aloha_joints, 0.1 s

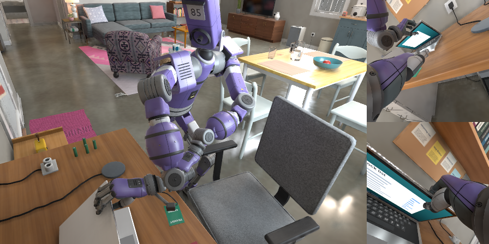R joints -34 130 3 73 -117 90 -42, 387 -708 888, -34 -67 -65, -22 -62 75, 1, tips 15 42 124, 21 57 126, 4 58 125, -13 58 121. L joints 93 -20 -98 69 -143 30 -150, 356 -393 758, 7 -33 -94, -19 92 -34, 30, tips 55 -104 75, 27 -143 97, 4 -153 102, -17 -145 97. Torso joints 334. Camera 865 -850 1472, -62 59 -52, 68 74 3
[1.615, -0.356, -1.702, 1.197, -2.488, 0.517, -2.620, 0.31, 0.055, -0.104, 0.075, 0.027, -0.143, 0.097, 0.004, -0.153, 0.102, -0.017, -0.145, 0.097, -0.600, 2.275, 0.058, 1.268, -2.050, 1.578, -0.728, 0.01, 0.015, 0.042, 0.124, 0.021, 0.057, 0.126, 0.004, 0.058, 0.125, -0.013, 0.058, 0.121, 0.334]

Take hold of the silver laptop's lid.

[1.613, -0.353, -1.705, 1.195, -2.487, 0.510, -2.622, 0.31, 0.055, -0.104, 0.075, 0.027, -0.143, 0.097, 0.004, -0.153, 0.102, -0.017, -0.145, 0.097, -0.592, 2.283, 0.060, 1.283, -2.041, 1.595, -0.723, 0.00, 0.019, 0.071, 0.108, 0.020, 0.037, 0.117, 0.005, 0.047, 0.120, -0.012, 0.053, 0.120, 0.334]
